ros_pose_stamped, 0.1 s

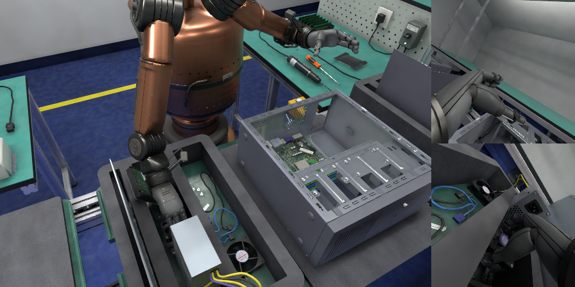R 597 -295 49, 17 -1 -99, 99 2 17, 65, tips 13 1 105, 17 78 105, 3 78 105, -11 78 102. L 465 226 347, 88 -48 -1, -46 -83 -31, 81, tips 13 10 103, 18 -89 104, 3 -89 105, -11 -90 102. Camera 996 -390 734, -63 31 -71, 44 90 1
right_pose: {position: {x: 0.5968, y: -0.2955, z: 0.0487}, orientation: {x: 0.698, y: 0.711, z: 0.058, w: 0.063}}
right_gripper: {position: 0.0646}
right_thumb: {thumb_x: 0.0135, thumb_y: 0.0006, thumb_z: 0.1046}
right_index: {index_x: 0.0170, index_y: 0.0776, index_z: 0.1052}
right_middle: {middle_x: 0.0029, middle_y: 0.0779, middle_z: 0.1051}
right_ring: {ring_x: -0.0110, ring_y: 0.0782, ring_z: 0.1018}
left_pose: {position: {x: 0.4653, y: 0.2257, z: 0.3466}, orientation: {x: 0.652, y: -0.285, z: 0.700, w: 0.065}}
left_gripper: {position: 0.0806}
left_thumb: {thumb_x: 0.0126, thumb_y: 0.0103, thumb_z: 0.1033}
left_index: {index_x: 0.0178, index_y: -0.0890, index_z: 0.1043}
left_middle: {middle_x: 0.0033, middle_y: -0.0895, middle_z: 0.1053}
left_ring: {ring_x: -0.0106, ring_y: -0.0901, ring_z: 0.1021}

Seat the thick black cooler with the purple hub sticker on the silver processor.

right_pose: {position: {x: 0.5971, y: -0.2958, z: 0.0658}, orientation: {x: 0.698, y: 0.710, z: 0.060, w: 0.065}}
right_gripper: {position: 0.0499}
right_thumb: {thumb_x: 0.0159, thumb_y: 0.0444, thumb_z: 0.0955}
right_index: {index_x: 0.0167, index_y: 0.0530, index_z: 0.1033}
right_middle: {middle_x: 0.0033, middle_y: 0.0661, middle_z: 0.1043}
right_ring: {ring_x: -0.0107, ring_y: 0.0723, ring_z: 0.1019}
left_pose: {position: {x: 0.4703, y: 0.2693, z: 0.3492}, orientation: {x: 0.652, y: -0.285, z: 0.700, w: 0.065}}
